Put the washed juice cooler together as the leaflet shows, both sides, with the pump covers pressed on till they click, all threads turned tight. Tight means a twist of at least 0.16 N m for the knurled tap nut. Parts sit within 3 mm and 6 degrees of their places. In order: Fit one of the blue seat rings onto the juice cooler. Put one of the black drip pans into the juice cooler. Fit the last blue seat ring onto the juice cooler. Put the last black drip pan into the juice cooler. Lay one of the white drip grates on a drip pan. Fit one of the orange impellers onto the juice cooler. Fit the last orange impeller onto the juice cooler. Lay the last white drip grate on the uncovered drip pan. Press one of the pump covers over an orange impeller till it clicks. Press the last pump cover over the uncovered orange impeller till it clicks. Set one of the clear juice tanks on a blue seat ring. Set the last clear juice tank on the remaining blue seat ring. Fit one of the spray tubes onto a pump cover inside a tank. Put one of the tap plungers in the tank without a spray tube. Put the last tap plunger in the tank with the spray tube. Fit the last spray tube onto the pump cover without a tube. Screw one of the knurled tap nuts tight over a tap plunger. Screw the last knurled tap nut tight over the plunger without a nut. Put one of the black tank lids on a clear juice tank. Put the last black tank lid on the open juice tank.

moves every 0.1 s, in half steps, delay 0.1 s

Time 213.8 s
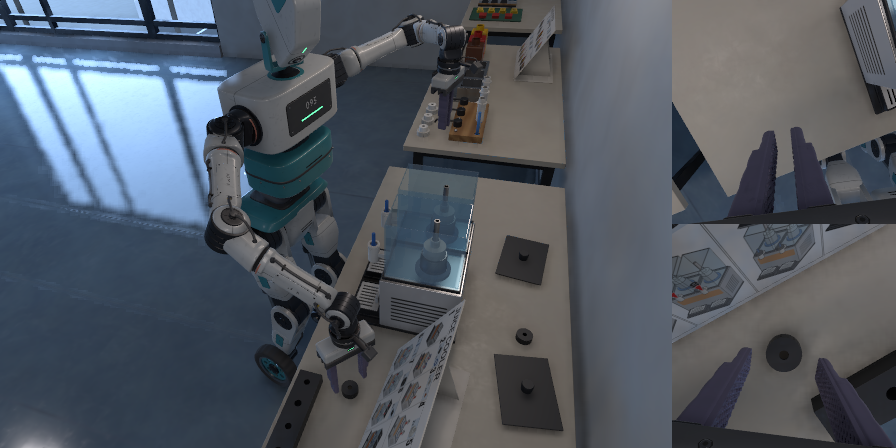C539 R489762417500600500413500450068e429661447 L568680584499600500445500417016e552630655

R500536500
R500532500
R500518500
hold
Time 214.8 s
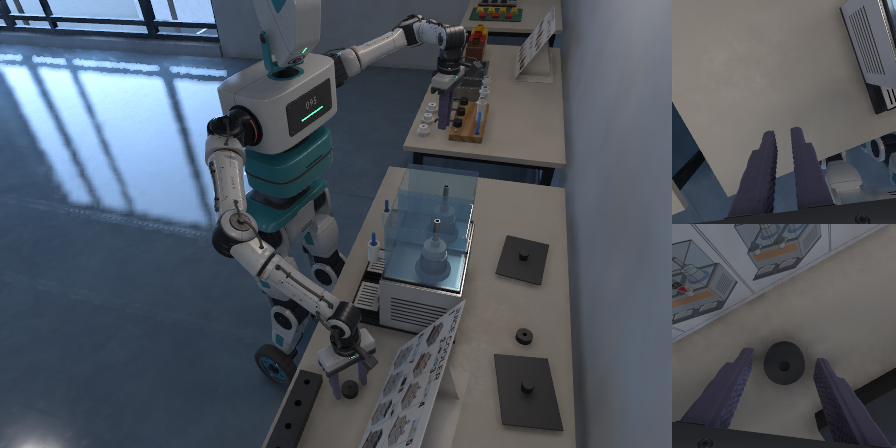C539 R489769417500600500413500450053e432665448 L568680584499600500445500417016e552630655

R500500500501502502460
R500500500500500500490
R500500500500500500490
R500500500500500500490
R500500500
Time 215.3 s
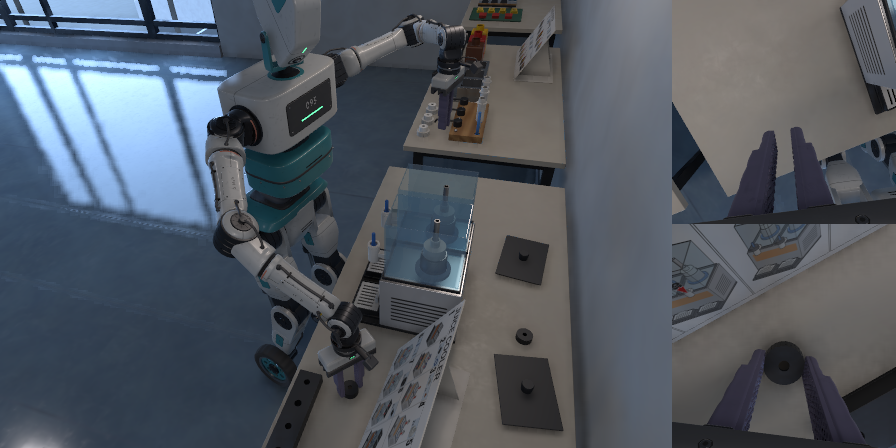C539 R489769417500600500413500451040e432665449 L568680584499600500445500417016e552630655

hold
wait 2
R500484500500498500500
R499462504500494500500
R495440520500484500500
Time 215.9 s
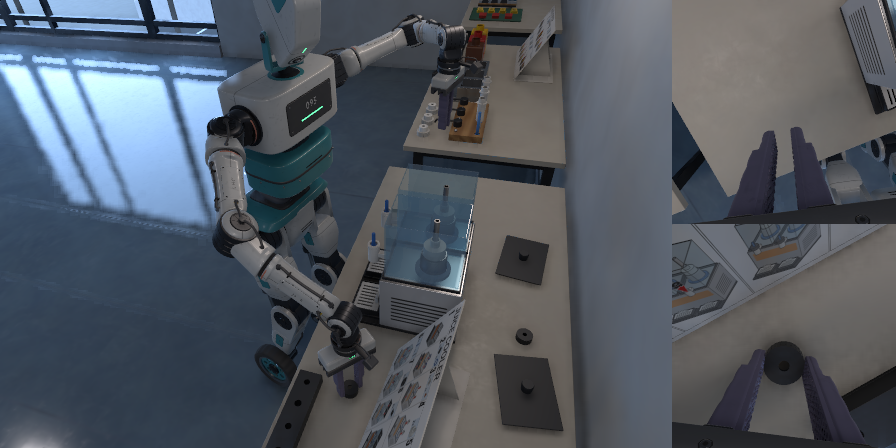C539 R489768417500600500413500450040e431665448 L568680584499600500445500417016e552630655

R491426537500474500500e457450485
R487422553500470500500
R484426564502468501500
R484430571502466501500
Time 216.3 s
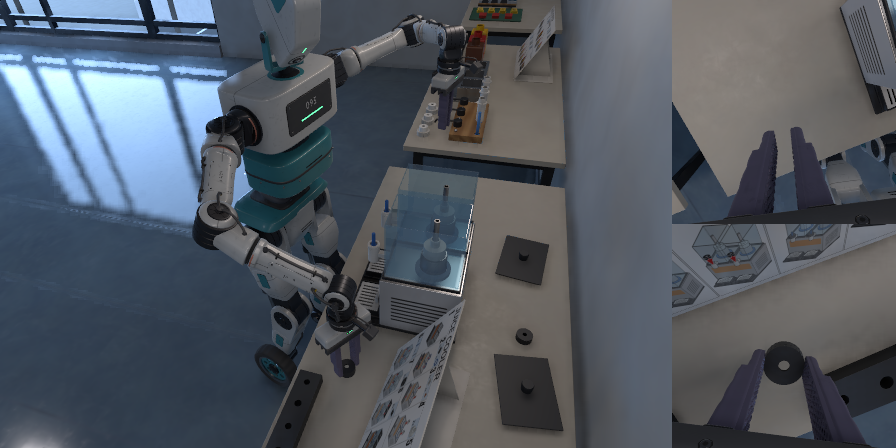C539 R488753424500600499423500436040e422655445 L568680584499600500445500417016e552630655

R483432575502466501500
R483432575502466501500
R487432574502466501500
R495430574501466502500
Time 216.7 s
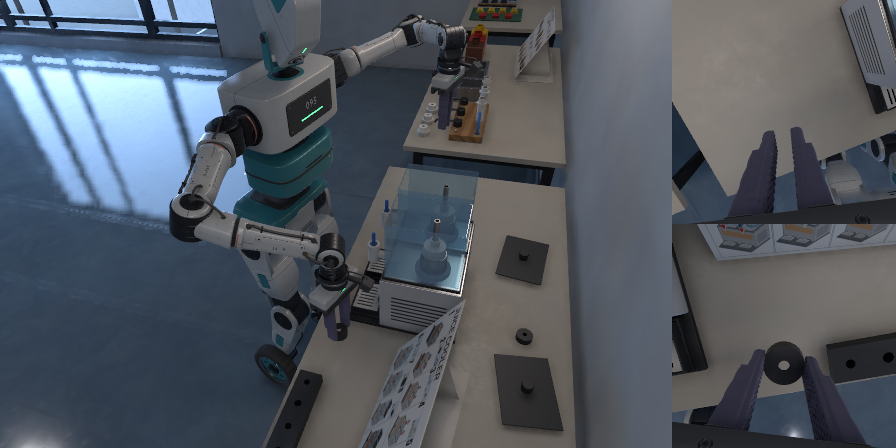C539 R484737440501600499442500418040e411649445 L568680584499600500445500417016e552630655

R501430574501466502500e502474501
R511430574502466501500e516474500
R523428570502466501500e533474500
R532428566502468501500e546472500
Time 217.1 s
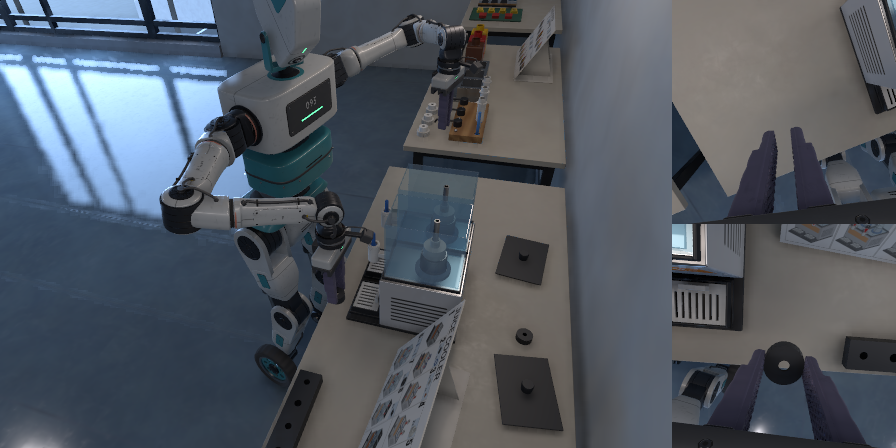C539 R484722456500600499465499406040e410644445 L568680584499600500445500417016e552630655

R539430562501468502500
R546432558501466502500
R552434556500466500500
R554434556502466499500
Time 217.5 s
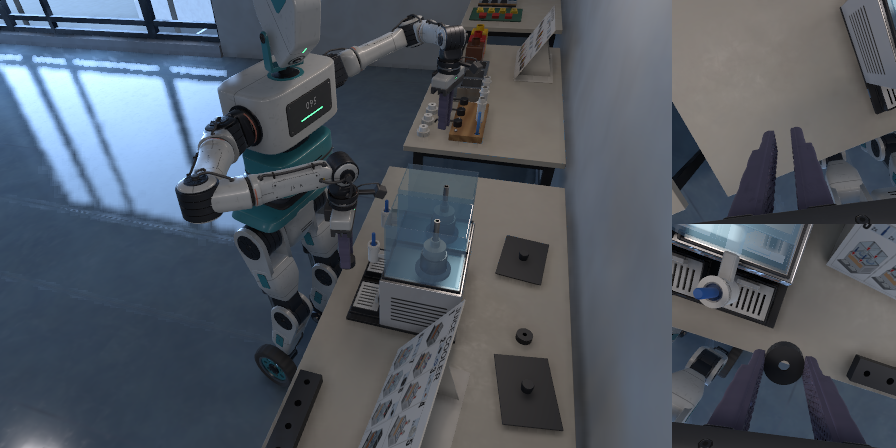C539 R492706470499600499490499400040e422637445 L568680584500600500445500417016e552630655

R554438556502466499500
R556454555500468500500e573468524
R554474554500472500500e567474526
R534504534500482500500
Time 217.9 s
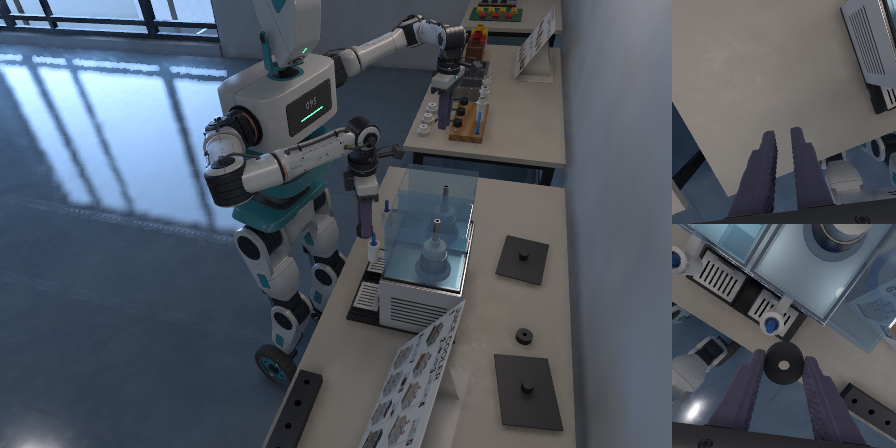C539 R504693483499600500516500401040e438630450 L568680584500600500445500417016e552630655

R511526511499492498500
R500522500
R499508498
hold
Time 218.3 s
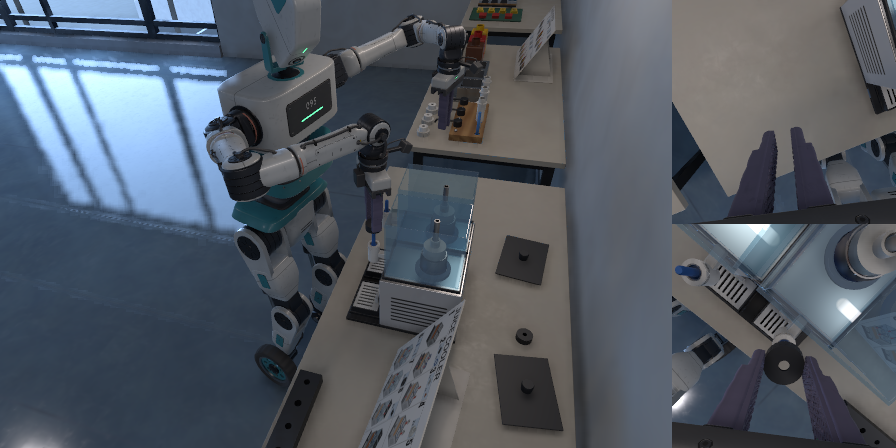C539 R509695487500600499525499403040e444631451 L568680584500600500445500417016e552630655

hold
R498508499
R498516499
R498518501
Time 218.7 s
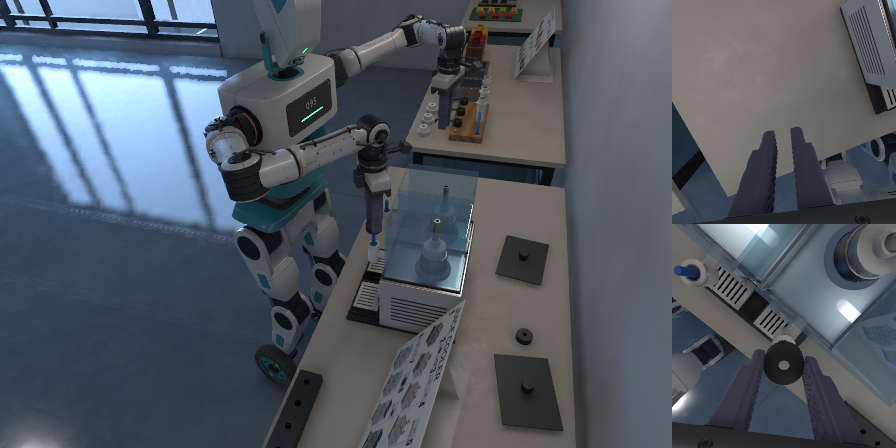C539 R509696487500600499525499403040e443631451 L568680584499600500445500417016e552630655

R500520500
R500526500
R500530500
R499534498
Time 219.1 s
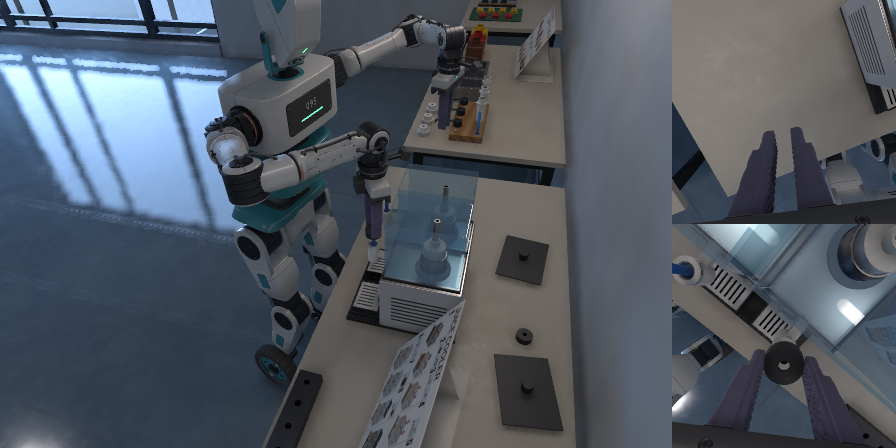C539 R509701487500600499525499403040e443633451 L568680584499600500445500417016e552630655

R500534500
R500526500
R500516500
R500508500
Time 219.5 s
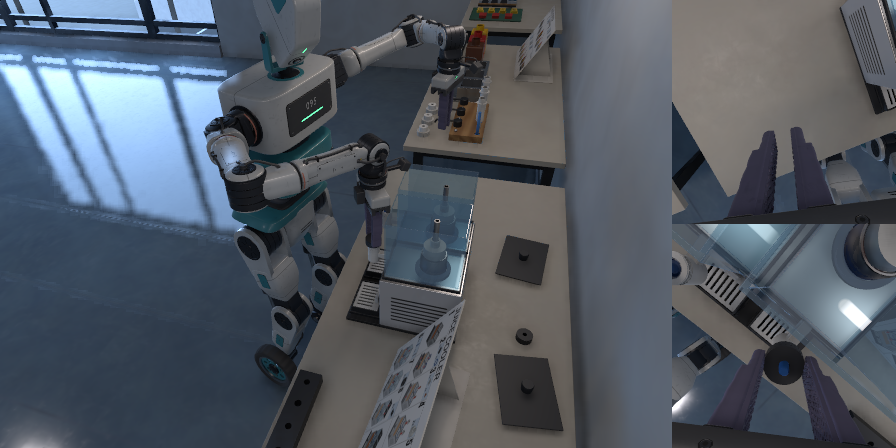C539 R509708487500600499525499403040e444637450 L568680584499600500445500417016e552630655

hold
hold
hold
R500498500500540500506
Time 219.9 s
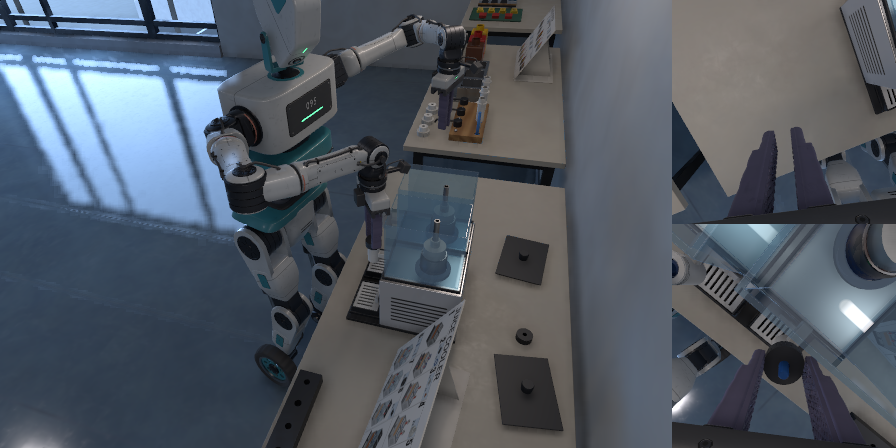C539 R509709487500600500525500403040e444637450 L568680584499600500445500417016e552630655

R500498500500580500500e501488502
R500500500500594500500
R500500500500596500500
R500500500500596500500
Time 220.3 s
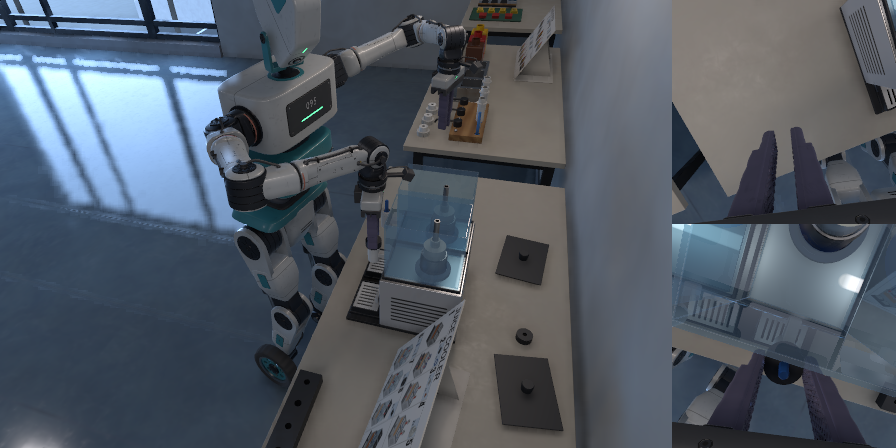C539 R509709487500600500477500403040e444636450 L568680584499600500445500417016e552630655

R500500500500594500500e501490502
R500500500500594500500
R500500500500596500500
R500500500500596500500
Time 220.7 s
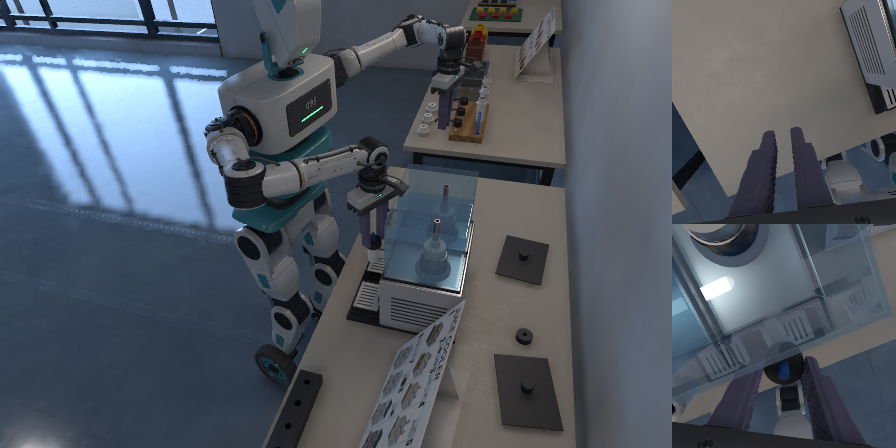C539 R509709487500600500418500443040e443635451 L568680584499600500445500417016e552630655

R500500500500594500500e498492501
R500500500500594500500
R500500500500596500500
R501500502502596499500e498492501
